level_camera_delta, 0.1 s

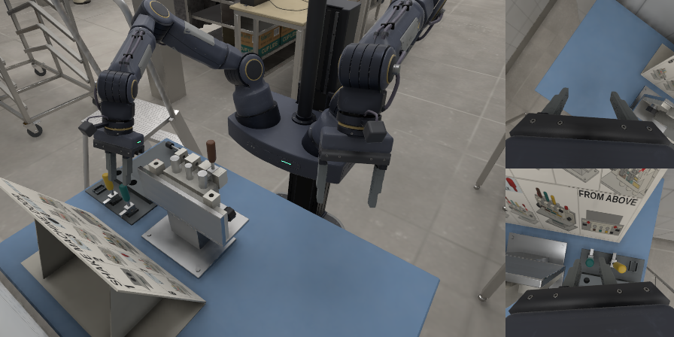R -328 583 633, -13 94 -32, -93 0 37, 33. L 168 443 431, -4 94 -34, -99 0 12, 80. Base. Camera 710, 0 66 75, 100 0 0

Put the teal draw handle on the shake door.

R500508500 L500500500 B500500500
